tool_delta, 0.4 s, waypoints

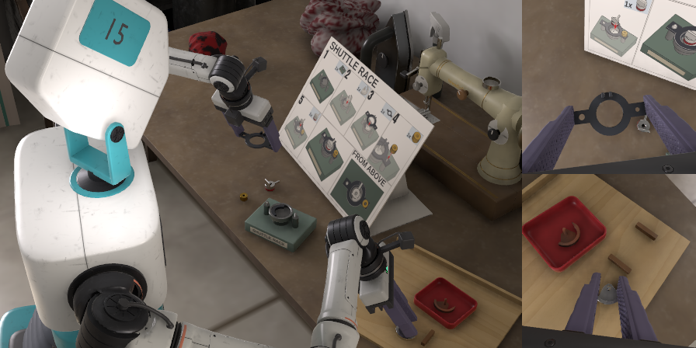R 286 1156 954, 51 86 -7, -14 0 -99, 24. L -8 1078 1450, 24 90 35, 83 0 -56, 96. Camera 1189, 0 63 77, 100 0 0

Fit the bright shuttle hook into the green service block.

R500500500500500500476 L500500500500500500490
